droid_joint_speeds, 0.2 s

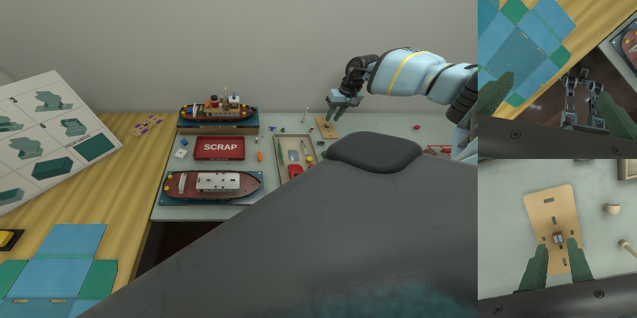R joints 118 82 -109 70 -83 75 -161, 414 -674 58, -1 1 -100, 54 84 0, 26. L joints 12 137 35 107 137 -89 37, 399 297 402, 0 0 -100, 0 -100 0, 110. Torso joints 420. Base. Head -32 54. Camera 169 -39 517, 49 -31 -81, -54 -84 0

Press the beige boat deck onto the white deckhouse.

[-0.09, -0.05, -0.11, -0.07, 0.09, -0.18, -0.04, 0.76, 0.00, 0.01, 0.00, 0.00, 0.00, 0.00, 0.00, 0.00, 0.000, 0.000, 0.000, 0.00, 0.00, 0.00]
